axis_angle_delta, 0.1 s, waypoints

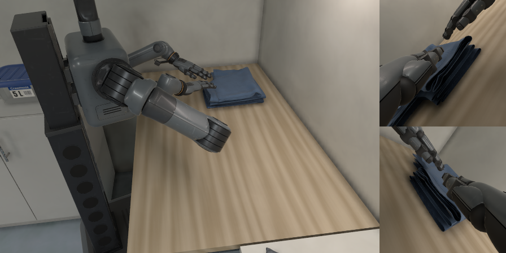R 424 65 51, 29 12 -95, 90 30 32, 28, tips 58 103 74, 33 142 96, 6 153 102, -22 144 97. L 478 234 48, 19 -23 -95, -64 71 -30, 28, tips 58 -103 74, 33 -143 97, 6 -153 101, -22 -141 101. Base. Camera -16 -954 705, 30 75 -58, 92 -40 -4

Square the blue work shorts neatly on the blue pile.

right position: -0.4 0.6 -0.2; rotation: -0.16 0.19 -0.97 7.0; gripper: 2.8; thumb: 0.1 0.0 0.0; index: 0.0 -0.1 0.1; middle: 0.0 0.0 0.0; ring: 0.0 0.0 0.0
left position: -0.8 -0.3 -0.2; rotation: 0.19 0.06 0.98 6.9; gripper: 2.7; thumb: 0.0 0.0 0.0; index: 0.0 0.0 0.0; middle: 0.0 0.1 0.1; ring: 0.0 -0.2 -0.4
